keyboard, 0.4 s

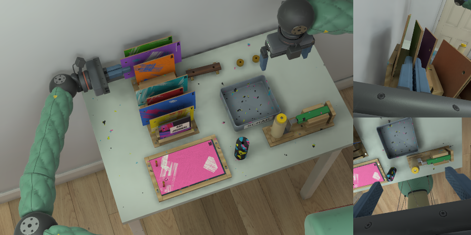R 245 1347 772, 0 100 0, 95 0 30, 110. L -215 1561 875, 94 0 33, 33 -3 -94, 2. Base. Camera 1708, -3 91 41, 100 4 0

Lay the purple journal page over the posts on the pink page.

L> a1 r24 x2
